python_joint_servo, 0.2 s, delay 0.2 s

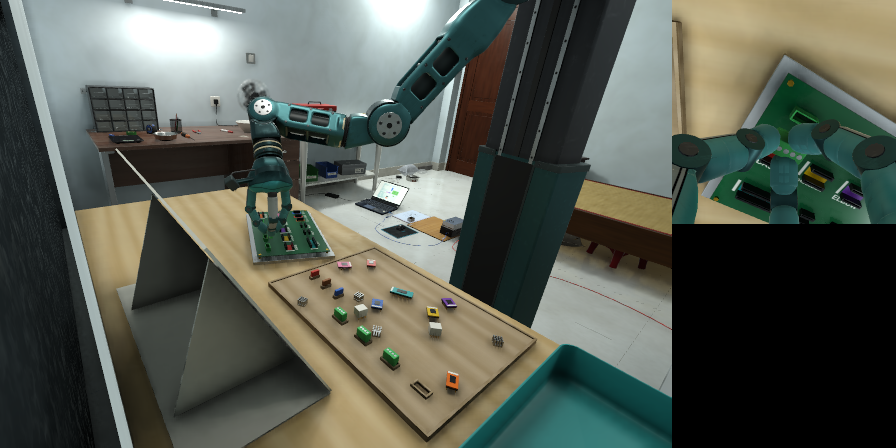R joints 23 29 68 40 -106 81, 510 -111 80, 0 1 -100, -11 -99 -1, 9, tips 0 -12 151, 11 6 152, -12 7 151. Torso joints 761. Base. Camera 681 582 400, -40 -83 -39, -91 41 7
arm.servo_j([0.409, 0.509, 1.178, 0.701, -1.856, 1.421])
arm.gripper.move(0.009)
arm.move_thumb(0.000, -0.012, 0.151)
arm.move_index(0.011, 0.006, 0.152)
arm.move_middle(-0.012, 0.007, 0.151)
torso.move(0.761)
base.move(0.000, 0.000, 0.000)

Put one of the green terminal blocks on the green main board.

arm.servo_j([0.431, 0.539, 1.045, 0.676, -1.778, 1.342])
arm.gripper.move(0.000)
arm.move_thumb(0.000, 0.000, 0.145)
arm.move_index(-0.008, -0.003, 0.140)
arm.move_middle(0.008, -0.003, 0.139)
